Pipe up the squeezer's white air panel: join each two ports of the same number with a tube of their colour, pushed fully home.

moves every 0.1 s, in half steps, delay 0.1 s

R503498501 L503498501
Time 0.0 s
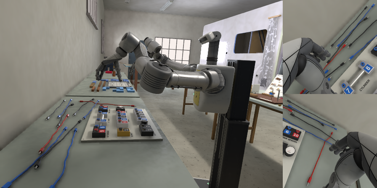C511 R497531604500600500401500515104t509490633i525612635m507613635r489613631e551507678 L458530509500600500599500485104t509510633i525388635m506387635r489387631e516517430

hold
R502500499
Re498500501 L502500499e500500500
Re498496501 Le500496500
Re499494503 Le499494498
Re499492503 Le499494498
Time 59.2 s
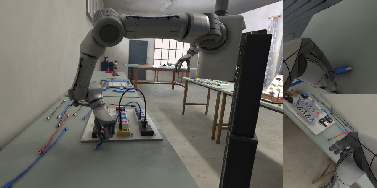C511 R589523644500600500407500463104t509490633i525612635m507613635r489613631e674431612 L463592443501600502426499567000t518457623i520440625m507453579r489457570e471475418

Lt503473485m500500497r500500497
Lt503473486m500500497r500500497
Lt503475487i505524484m500500497r500500497
Lt503475487m500500497r500500497
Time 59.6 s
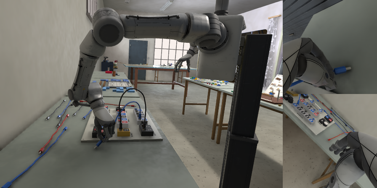C511 R589523644500600500407500463104t509490633i525612635m507613635r489613631e674431612 L463592443501600502426499567000t519455622i519442623m507453574r489457566e471475418

Lt503475487m500500497r500499497
L501496497t503475487m500500497r500499497
L497480495t503475487m500500497r500499497
L491460491502498499500t503475487m500499498r500499498
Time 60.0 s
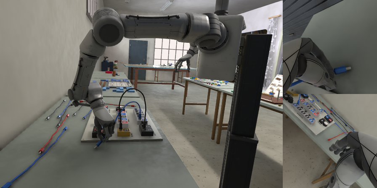C511 R589523644500600500407500463104t509490633i525612635m507613635r489613631e674431612 L462591443501600502426499567000t519455622i520442624m507453570r489456562e471475418

L481444485506494495500t503475487m500499498
L468434480512488489500t503475487m500499499r500498499
L452428480521480483500t503475487m500499499
L446428487529472478500t503475487
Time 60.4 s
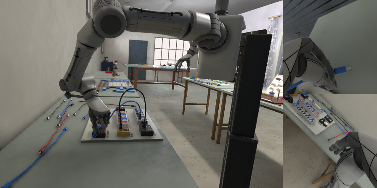C511 R590523644500600500407500463104t509490633i525612635m507613635r489613631e674431612 L457578440506599508421499562000t519455622i520442624m507452568r489454560e473468411

L468432512537468475500t503475487
L495438543539466476500t503475487
L513448570541468479500t503475487e511506477
L517460583544470480500t503475487
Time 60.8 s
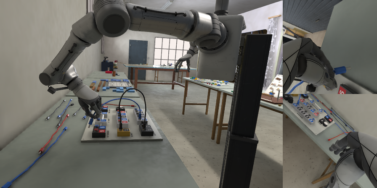C511 R589522644500600500407500463104t509490633i525612635m507613635r489613631e674431612 L452564447518592536409501541000t519455622i520442624m507451568r489453560e476468403

L507480584547474483500t503475487
L493498580548480485500t503475487
L484518571543486487500t503475487
L482532558538488490500t503475487
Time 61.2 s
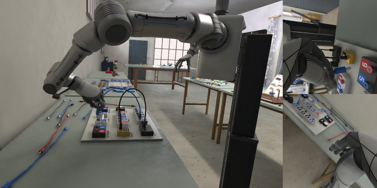C511 R590523644500600500407500463104t509490633i525612635m507613635r489613631e674431612 L452560465520572566404502526000t519455622i520442624m507451568r489453560e477474401

L488540542528492493500t503475487
L495544525517494498500t503475487
L500538513509496500500t503475487
L502528504t503476487
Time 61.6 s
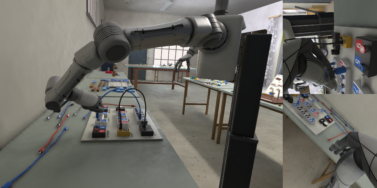C511 R589523644500600500407500463104t509490633i525612635m507613635r489613631e674431612 L449568474519559579402502522000t519455622i520442624m507451568r489453560e476488407

L503516501t503476487
Lt503475487
Lt503475487
Lt503475487
Lt503476487
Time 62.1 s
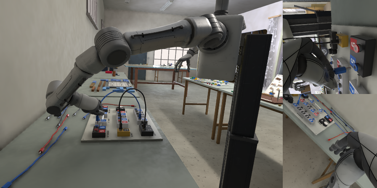C511 R589523644500600500407500463104t509490633i525612635m507613635r489613631e674431612 L449571474519558579402502521000t519455622i520442624m507451568r489453560e477492409

L501502497498500501500t503476487
L499506498496500502500t503475487
L500508500t503475487
L502506499t503475487
L502506499t503476487
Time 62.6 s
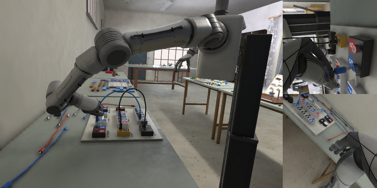C511 R589523644500600500407500463104t509490633i525612635m507613635r489613631e674431612 L449572474518560578402502521000t519455622i520442624m507451568r489453560e476492409

L502504499t503476487
L502506499t503475487
L501506497t503475487
Lt503475487
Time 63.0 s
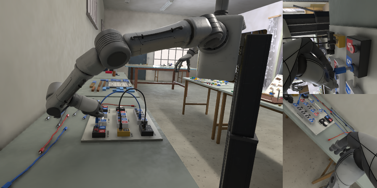C511 R589523644500600500407500463104t509490633i525612635m507613635r489613631e674431612 L449574474518560578402502521000t519455622i520442624m507451568r489453560e476493410

L502500499t503476487
Lt503476487
Lt503475487
Lt503475487
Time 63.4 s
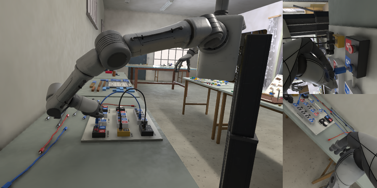C511 R590523644500600500407500463104t509490633i525612635m507613635r489613631e674431612 L449574474518560578402502521000t519455622i520442624m507451568r489453560e476494410

L501504497t503475487
L501510497t503476487
L504514498t503476487
L502516499t503475487
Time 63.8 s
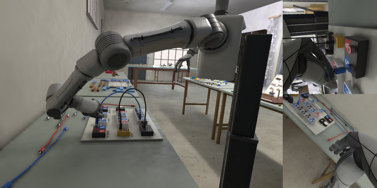C511 R590523644500600500407500463104t509490633i525612635m507613635r489613631e674431612 L449575474518560578402502521000t519455622i520442624m507451568r489453560e477495411

L502516499t503475487
L504518498t503476487
L502512499t503476487
Lt503476487
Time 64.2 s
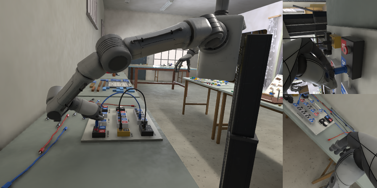C511 R590523644500600500407500463104t509490633i525612635m507613635r489613631e674431612 L449578474518560578402502521000t519455622i520442623m507451568r489453560e477497412

Lt503476488
Lt503476488
Lt503476488
L504502498t503476488
L504496498t503477489i505523485e497490499
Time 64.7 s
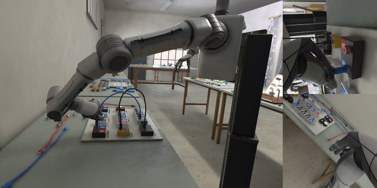C511 R590523644500600500407500463104t509490633i525612635m507613635r489613631e674431612 L449578474518560578402502521000t519455622i520442623m507451568r489453560e477497412

L502494499t501484492i503516490m500500502r500501502
Lt499501498i500500497m500501505r500503507
Lt498513500i499489500m500503509r500501508
Lt497515501i498487501m500501509r500501506
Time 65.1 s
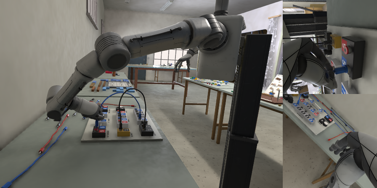C511 R589523644500600500407500463104t509490633i525612635m507613635r489613631e674431612 L449577474518560578402502521000t518457621i519439623m507452571r489456565e476495411

Lt498513501i499489501r500501505
Lt499505500i499496500m500499504
hold
L502496495t500499500i500501500
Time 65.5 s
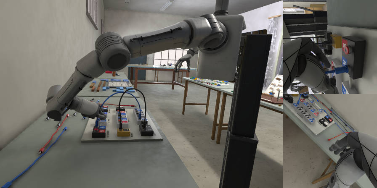C511 R590523644500600500407500463104t509490633i525612635m507613635r489613631e674431612 L449577474518560578402502521014t516471622i518428624m507453580r489457571e476495411

L497484481500498500500t500499500i500501500
L491466469497492499500
L484446472491478500500i500501500
L480432488486460503500
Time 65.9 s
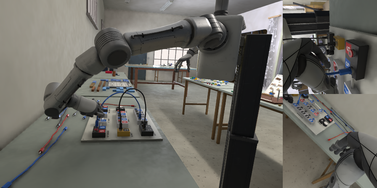C511 R589523644500600500407500463104t509490633i525612635m507613635r489613631e674431612 L447572470515561578401502517013t516470622i518429624m507453580r489457571e477492408

L478432518480446501500
L479440547479436497500
L478452567478432496500e508444476
L477464574476430492500e498448496
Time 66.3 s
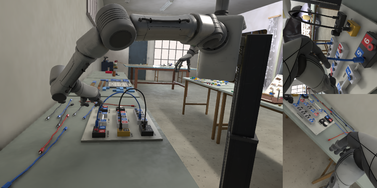C511 R590522643500600500407500463104t509490633i525612635m507613635r489613631e674431612 L441560476484573567403502475013t516470622i518429624m507453580r489457571e481478396

L473476572476430488500
L471486566477432485500
L467498559477432480500
L464504554478432478500
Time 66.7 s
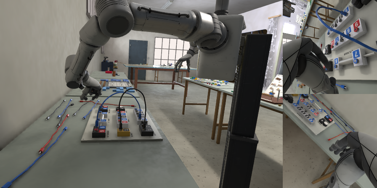C511 R589523644500600500407500463104t509490633i525612635m507613635r489613631e674431612 L434556490465586538428501431012t516470622i518429624m507453580r489457571e479468398

L460512549482434473500
L458518546486434471500
L455524540486434469500
L454526537490434467500
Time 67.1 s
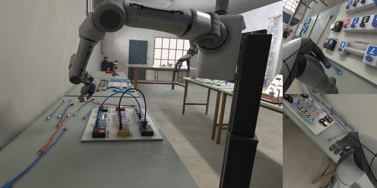C511 R589523644500600500407500463104t509490633i525612635m507613635r489613631e674431612 L425560499473596509470501405012t516470622i518429624m507453580r489457571e473463412

L451532532496436466500
L449536528501436466500
L450538525504436464500
L450536525508434467500
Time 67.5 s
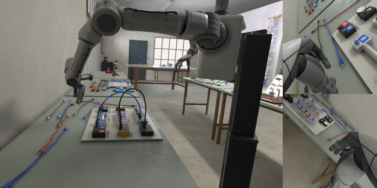C511 R590523644500600500407500463104t509490633i525612635m507613635r489613631e674431612 L416567505499600500518500402012t516470622i518429624m507453580r489457571e468465429

L452536524513434469500
L454536525517434471500
L455536523520434477500
L456532524523434479500
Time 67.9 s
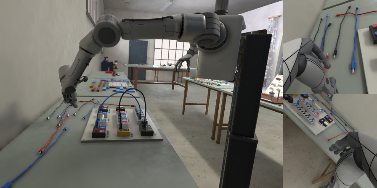C511 R590523644500600500407500463104t509490633i525612635m507613635r489613631e674431612 L406575512520597515562499421012t516470622i518429624m507453580r489457571e467475440

L457530526525432483500
L461526529525432487500
L466522531525432492500
L469518531524436495500
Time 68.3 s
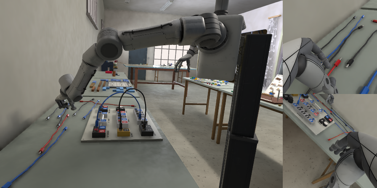C511 R590523644500600500407500463104t509490633i525612635m507613635r489613631e674431612 L397580519519589542592499460012t516470622i518429624m507453580r489457571e469487442

L473518527521442496500
L476522523518448500500
L480530522514456502500
L486538516511464504500
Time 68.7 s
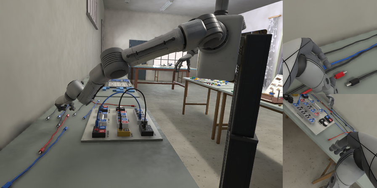C511 R590523644500600500407500463104t509490633i525612635m507613635r489613631e674431612 L390584526501582558600499500012t516470622i518429624m507453580r489457571e474506440

L492540511508476503500
L497536504
L502520499501496502500
L504506498
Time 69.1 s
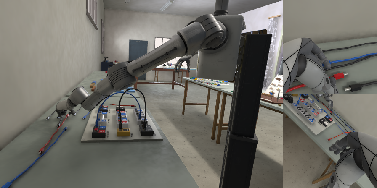C511 R589523644500600500407500463104t509490633i525612635m507613635r489613631e674431612 L388592529492579561599499513012t516470622i518429624m507453580r489457571e481520448

hold
hold
L502508499t500499500i500502500
L503516501t501496500i501505500
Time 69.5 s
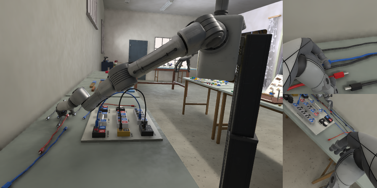C511 R590523644500600500407500463104t509490633i525612635m507613635r489613631e674431612 L388592529491579561599500514012t516470622i518429624m507453580r489457571e482521449

L503520501500498500500
L502516499t500499500i500501500
L501514497t501494499i501506498m500500499r500500499
L502510499t500499500i500501500m499500500r499500500
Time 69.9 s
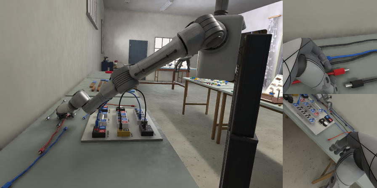C511 R590523644500600500407500463104t509490633i525612635m507613635r489613631e674431612 L388597529491579561599500515007t517466622i518433624m507453580r489457571e484524454

Lt500497499i500503499m499500500r499500500
Lt500501501i499498501m500500501r500500501
hold
Lt500500501i500501501
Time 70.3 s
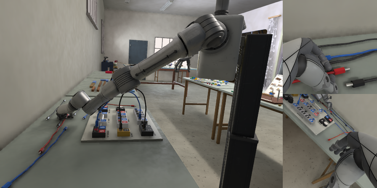C511 R590523644500600500407500463104t509490633i525612635m507613635r489613631e674431612 L388597529490579560599500515004t517464622i519435623m507453580r489457571e485524456

Lt501496500i501505500
hold
Lt501495500i501505500
Lt501496500i500505500
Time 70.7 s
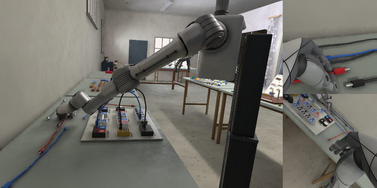C511 R590523644500600500407500463104t509490633i525612635m507613635r489613631e674431612 L388597529490579560599500515000t518461622i519439624m507453580r489457571e485524456

Lt501496500i500505500
Lt501495500i500506499
Lt501494500i500503499
Lt501493497i501507496m500500499r500499500
Lt502484493i504516491m500500497r500499498
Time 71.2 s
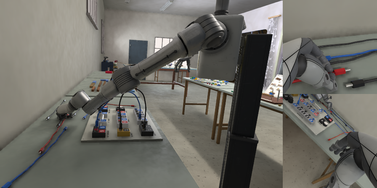C511 R590523644500600500407500463104t509490633i525612635m507613635r489613631e674431612 L388597529490579560599500515000t518459623i519441625m507453580r489457571e485524456

Lt503475488i505524484m500500496r500500497
Lt503473486i506526482r500500497
Lt503474486m500500497r500500497
Lt503474487m500500497r500500497
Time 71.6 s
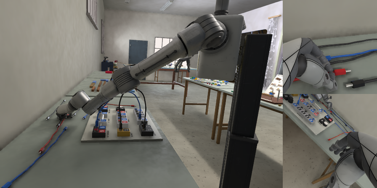C511 R590523644500600500407500463104t509490633i525612635m507613635r489613631e674431612 L388597529490579560599500515000t518458623i519441624m507453577r489457568e485524456

Lt503474487m500500497r500500497
Lt503474487m500500497r500499497
Lt503474487m500500497r500499497
Lt503474487m500500497r500499497
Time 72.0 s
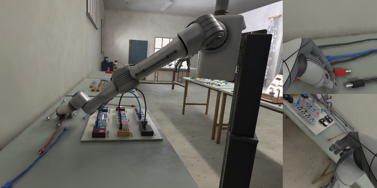C511 R590523644500600500407500463104t509490633i525612635m507613635r489613631e674431612 L388597529491579560599500515000t518458623i519441624m507453573r489456565e485524456

Lt503474487m500500497r500499497
Lt503474487m500499497
Lt503475487r500499498
Lt503475487r500499499
Lt503474487m500499499
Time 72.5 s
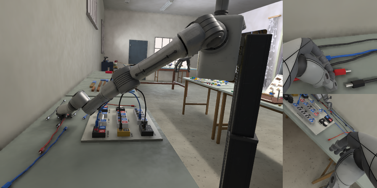C511 R590523644500600500407500463104t509490633i525612635m507613635r489613631e674431612 L388597529491579560599500515000t518458622i519441624m507452568r489454560e485524456

Lt503474487
Lt503474487
Lt503475487
Lt503474487
Lt503474487
Lt503474487
Lt503474487
Lt503474487
Lt503474487
Lt503474487
Lt503474487
Lt503474487
L506500499t503474487
L505480497497504499500t503474487
L506458495493512499500t503474487
